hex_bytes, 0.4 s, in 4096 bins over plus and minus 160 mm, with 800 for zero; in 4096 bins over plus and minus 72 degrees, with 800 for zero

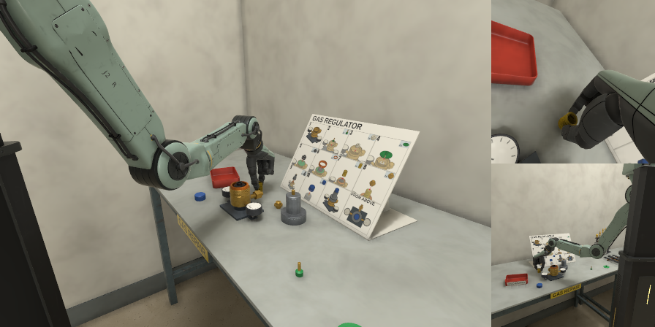R 26 393 968, 0 100 0, 46 1 89, 11, tips 20 35 148, 21 76 150, 8 54 76, -14 52 67. Base. Camera 1235, -2 31 95, 100 6 0

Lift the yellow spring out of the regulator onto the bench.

7FF7FC84E800800800FFF800800800800800800800800800800800800800800800
